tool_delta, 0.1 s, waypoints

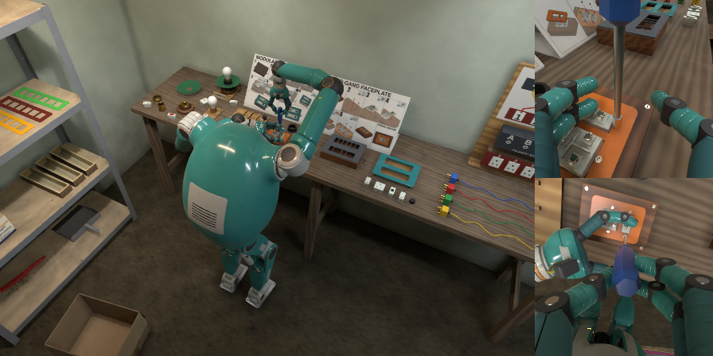R 56 1129 1490, 2 100 2, 98 -1 -21, 12, tips 0 -15 146, 12 18 146, -12 12 146. L 68 1279 1489, 94 34 -10, -11 2 -99, 50, tips 0 35 145, 12 -33 147, -12 -33 146. Base. Camera 2171, 0 73 68, 100 0 0

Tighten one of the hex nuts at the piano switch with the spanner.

R500499501500500511488t500512495i500487495m500493497 L500500500500500500499t500500500i500500500m500500501 B500500500
